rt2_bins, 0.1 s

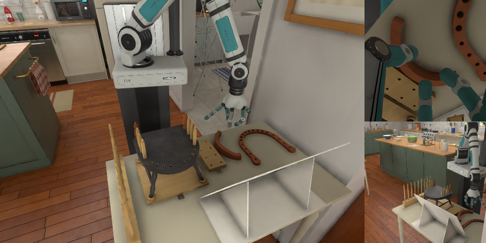R 272 409 123, 0 -1 -100, 100 10 0, 38, tips 0 -27 147, 113 -37 129, 16 22 147, -16 22 147, -111 -36 131. Base. Camera 996 66 662, -81 12 -58, 15 99 0

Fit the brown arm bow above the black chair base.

0 124 143 117 128 128 149 194 128 128 128 128 128 128 128 128 128 128 128 128 128 128 128 128 128 128
